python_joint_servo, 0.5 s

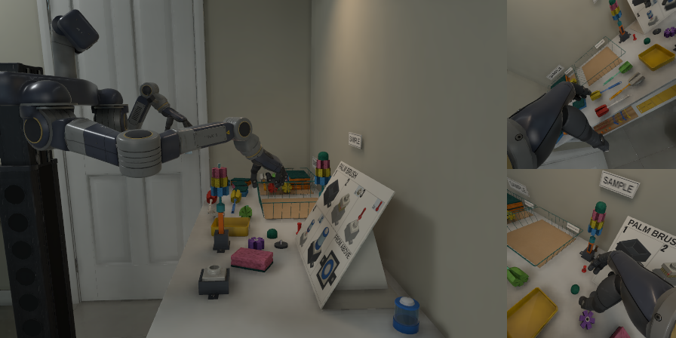R joints 25 81 -80 68 78 -53 37, 641 -23 958, -10 39 -91, 98 22 -1, 57, tips 15 11 124, 24 83 125, 7 83 125, -10 40 66, -21 39 60. L joints -82 -66 147 121 87 -113 7, 292 407 1070, 0 0 -100, -100 0 0, 96, tips 15 12 123, 21 -106 124, 4 -106 125, -13 -107 122, -28 -104 102. Torso joints 535. Base. Camera 572 -1153 1204, 3 98 -17, 100 -3 -2
right.servo_j([0.441, 1.419, -1.388, 1.185, 1.361, -0.932, 0.639])
right.gripper.move(0.057)
right.move_thumb(0.015, 0.011, 0.124)
right.move_index(0.024, 0.083, 0.125)
right.move_middle(0.007, 0.083, 0.125)
right.move_ring(-0.010, 0.040, 0.066)
right.move_little(-0.021, 0.039, 0.060)
left.servo_j([-1.434, -1.155, 2.568, 2.105, 1.517, -1.980, 0.121])
left.gripper.move(0.096)
left.move_thumb(0.015, 0.012, 0.123)
left.move_index(0.021, -0.106, 0.124)
left.move_middle(0.004, -0.106, 0.125)
left.move_ring(-0.013, -0.107, 0.122)
left.move_little(-0.028, -0.104, 0.102)
torso.move(0.535)
base.move(0.000, 0.000, 0.000)

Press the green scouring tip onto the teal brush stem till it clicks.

right.servo_j([0.242, 1.201, -1.311, 0.745, 1.552, -0.783, 0.051])
right.move_middle(0.007, 0.082, 0.125)
right.move_little(-0.021, 0.039, 0.059)
left.servo_j([-1.432, -1.154, 2.568, 2.107, 1.517, -1.981, 0.120])
